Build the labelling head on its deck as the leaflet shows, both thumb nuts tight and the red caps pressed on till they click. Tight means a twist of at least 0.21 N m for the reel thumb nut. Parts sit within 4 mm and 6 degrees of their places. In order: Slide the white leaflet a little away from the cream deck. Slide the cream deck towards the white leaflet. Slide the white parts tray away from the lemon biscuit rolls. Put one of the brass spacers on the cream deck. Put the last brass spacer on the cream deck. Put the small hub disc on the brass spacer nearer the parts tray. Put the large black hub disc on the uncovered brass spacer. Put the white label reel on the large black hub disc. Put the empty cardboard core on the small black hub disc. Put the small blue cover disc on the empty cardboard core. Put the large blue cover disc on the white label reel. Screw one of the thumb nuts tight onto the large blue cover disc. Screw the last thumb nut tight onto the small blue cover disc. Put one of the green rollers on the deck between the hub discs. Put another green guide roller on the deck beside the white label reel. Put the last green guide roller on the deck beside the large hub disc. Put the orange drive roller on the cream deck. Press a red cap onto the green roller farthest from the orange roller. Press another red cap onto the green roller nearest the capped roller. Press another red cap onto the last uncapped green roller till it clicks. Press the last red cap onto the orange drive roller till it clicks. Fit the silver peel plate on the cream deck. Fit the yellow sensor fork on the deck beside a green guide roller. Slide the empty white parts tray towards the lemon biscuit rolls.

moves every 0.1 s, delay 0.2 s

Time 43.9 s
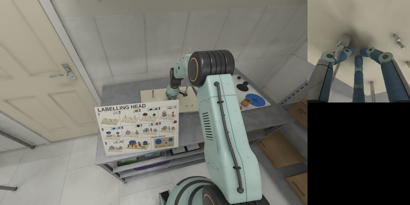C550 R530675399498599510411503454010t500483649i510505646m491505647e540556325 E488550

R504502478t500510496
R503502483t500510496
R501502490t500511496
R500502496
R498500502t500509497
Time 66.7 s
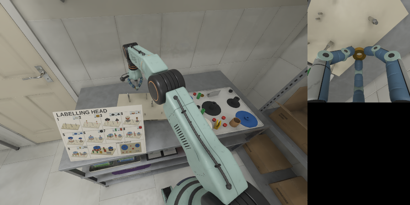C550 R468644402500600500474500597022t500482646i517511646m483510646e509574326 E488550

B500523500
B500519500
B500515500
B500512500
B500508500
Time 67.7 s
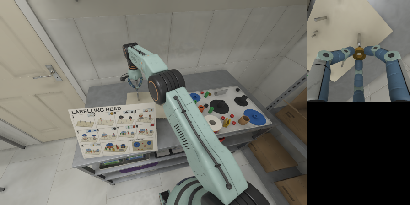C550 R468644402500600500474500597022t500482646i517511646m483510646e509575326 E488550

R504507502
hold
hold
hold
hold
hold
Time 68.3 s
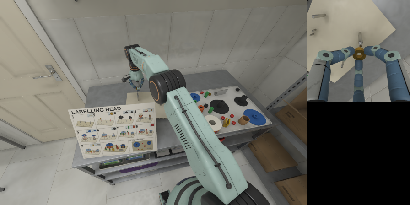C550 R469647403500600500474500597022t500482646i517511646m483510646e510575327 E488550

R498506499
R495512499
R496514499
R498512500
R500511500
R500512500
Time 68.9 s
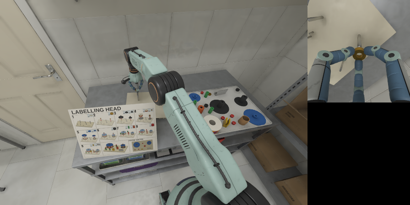C550 R468652403500600500474500597022t500482646i517511646m483510646e509577327 E488550

R500512500
R500510500
R500506500
hold
hold
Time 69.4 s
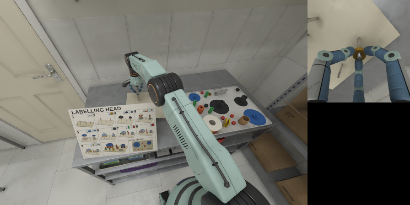C550 R468658403500600500474500597022t500482646i517511646m483510646e509579328 E488550

Ri490494495m511495495
R500501500
R500509500
R500519500
R500526500
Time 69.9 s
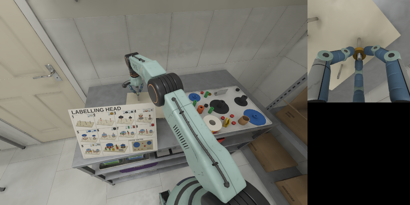C550 R468658403500600500474500597022t500482646i517510646m483510646e508580328 E488550

R500527500
R500526500
R500523500
R500519500
R500514500t500505498i492496496m508495496
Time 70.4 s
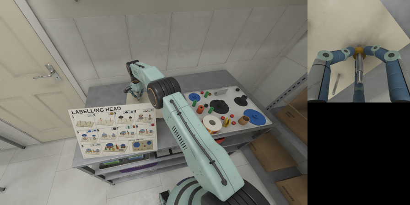C550 R468672403500600500474500597022t500482646i517510646m483510646e508587329 E488550

R500507500t500502499i497499499m503498499
Rt500499500i501500500m499501500
Rt500497500i503502500m497502500
Rt500495500i504502500m496503500
Rt500492500i506504500m494504500
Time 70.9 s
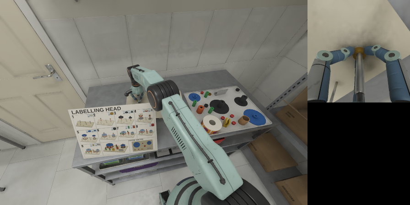C550 R468677403500600500474500597025t500481646i518511646m482511646e507589330 E488550

Rt500494500i504502500m495503500
Rm497501500
hold
hold
R500487500
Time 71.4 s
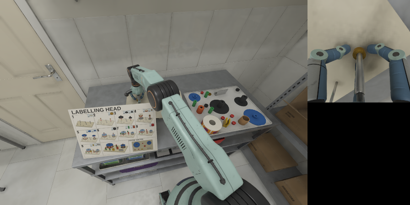C550 R468677403500600500474500597039t500473646i524514646m476514646e507589330 E488550

R500472500
R500459500
R501451499
R503444500
R508445501
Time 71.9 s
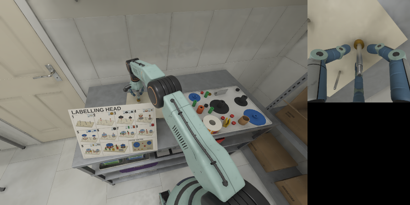C550 R468660403500600500474500597039t500473646i524514646m476514646e509579328 E488550

R527462503
R547481506
R558496507
R560503507
R560505507
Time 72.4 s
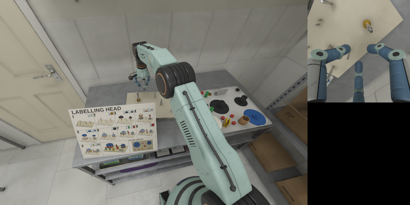C550 R486644405499600500474500597039t500473646i524514646m476514646e519565326 E488550

R560505507
R560505507
R560505507
R560505508
R560505508
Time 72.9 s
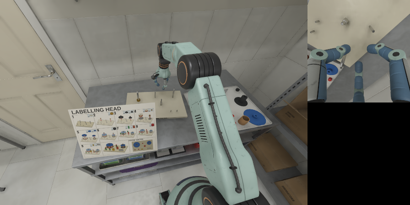C550 R519646410499600500474500597039t500473646i524514646m476514646e535559328 E488550

R559505507
R560505507
R560505507
R558505507
R556506507
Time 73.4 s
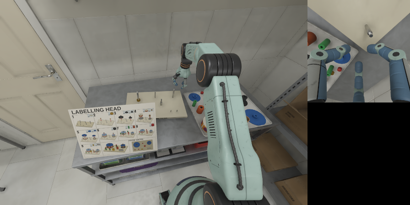C550 R551649414499600500474500596039t500473646i524514646m476514646e551562331 E488550

R551508506
R539515505
R526521504
R514523502
R505520501
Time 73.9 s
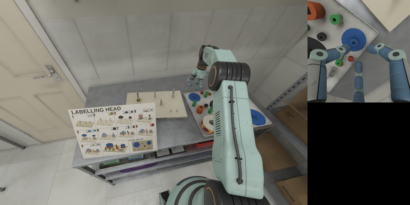C550 R575656417499600500474500597039t500473646i524514646m476514646e563572334 E488550

R501511500
R500504500
hold
hold
hold
hold
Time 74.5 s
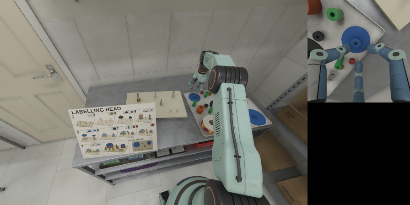C550 R577661418500600500474500597039t500473646i524514646m476514646e563575335 E488550

B500497500
B500491500
B500484500
B499478500
B499473500
B499469500
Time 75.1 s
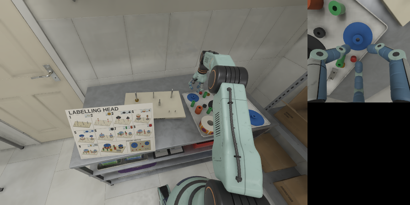C550 R577661418500600500474500597039t500473646i524514646m476514646e564575335 E488550

B500467500
B500466500
B499466500
B499468500
B499471500
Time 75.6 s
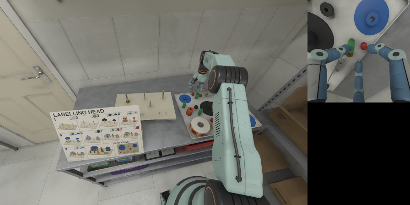C550 R577661418500600500474500597039t500473646i524514646m476514646e563575335 E488550

B499475500
B500480500
B500485500
B500492500
hold
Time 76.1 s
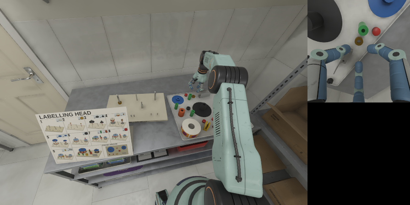C550 R577661418500600500474500597039t500473646i524514646m476514646e563575335 E488550

hold
hold
hold
hold
R501505500
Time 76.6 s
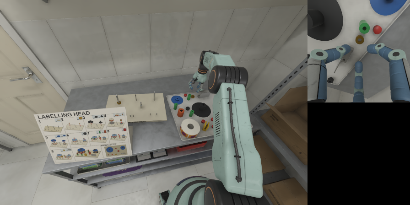C550 R577661418500600500474500597039t500473646i524514646m476514646e563575335 E488550

R502511501
R502512501
R501510501
R500506500
R500502500
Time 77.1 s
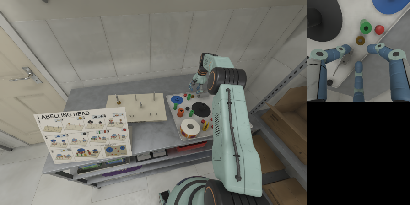C550 R577666418500600500474500597039t500473646i524514646m476514646e564578336 E488550

hold
hold
R498508501
R497517502
R497522502
R499523501
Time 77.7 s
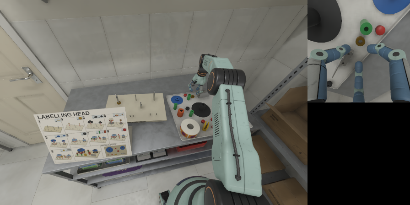C550 R577669418500600500474500597039t500473646i524514646m476514646e564580337 E488550

R500522500
R500521499
R500517500
R500513500
R500506500
